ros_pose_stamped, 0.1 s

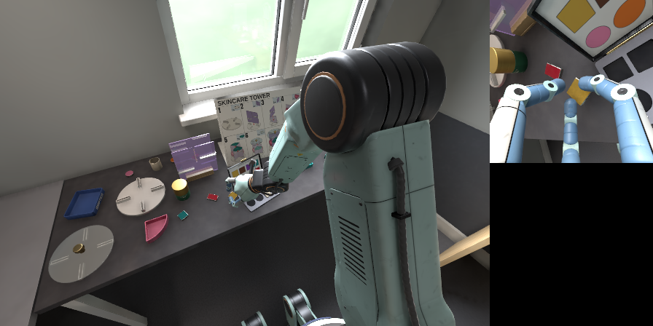R 477 35 63, 54 33 -78, -65 -43 -63, 23, tips 0 -17 145, 18 9 146, -19 10 146. Base. Camera 54 176 669, 64 -29 -71, -41 -91 0
pose: {position: {x: 0.4767, y: 0.0349, z: 0.0632}, orientation: {x: -0.829, y: 0.448, z: -0.167, w: 0.290}}
gripper: {position: 0.0234}
thumb: {thumb_x: 0.0000, thumb_y: -0.0174, thumb_z: 0.1454}
index: {index_x: 0.0180, index_y: 0.0088, index_z: 0.1464}
middle: {middle_x: -0.0193, middle_y: 0.0098, middle_z: 0.1461}
base: {forward: 0.0000, left: 0.0000, turn_left: 0.000}

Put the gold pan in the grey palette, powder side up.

pose: {position: {x: 0.4833, y: 0.0077, z: 0.0652}, orientation: {x: -0.771, y: 0.540, z: -0.198, w: 0.273}}
gripper: {position: 0.0084}
index: {index_x: 0.0145, index_y: 0.0084, index_z: 0.1453}
middle: {middle_x: -0.0162, middle_y: 0.0091, middle_z: 0.1451}
